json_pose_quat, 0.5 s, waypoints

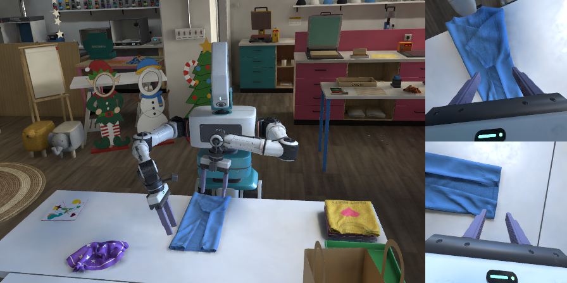R 640 -136 862, 6 29 -95, 100 -1 6, 52. L 360 -13 875, 3 -11 -99, 17 98 -11, 87. Base. Camera 1928 264 1725, -92 -16 -35, -15 99 -4
{"right": {"position": [0.640, -0.136, 0.862], "rotation": [0.085, -0.698, -0.699, -0.126], "gripper": 0.052}, "left": {"position": [0.360, -0.013, 0.875], "rotation": [0.019, 0.086, 0.995, -0.055], "gripper": 0.087}, "base": [0.000, 0.000, 0.000]}

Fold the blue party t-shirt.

{"right": {"position": [0.634, -0.134, 0.860], "rotation": [0.087, -0.699, -0.699, -0.121], "gripper": 0.049}, "left": {"position": [0.409, 0.002, 0.880], "rotation": [0.018, -0.107, 0.991, -0.080], "gripper": 0.075}}
